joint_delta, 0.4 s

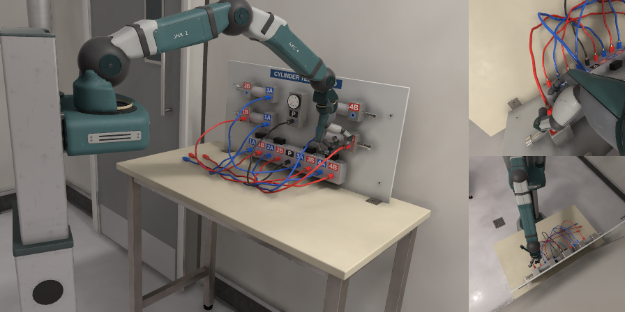R joints -3 64 60 37 -127, 782 5 1008, 63 -44 -63, -30 62 -73, 21, tips 17 22 107, 17 72 107, 7 43 73. Torso joints 795. Base. Camera -115 -1030 1396, 42 85 -31, 90 -43 5

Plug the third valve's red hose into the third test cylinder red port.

R494421617462506499t500500500i500500500m500500501 B500500500
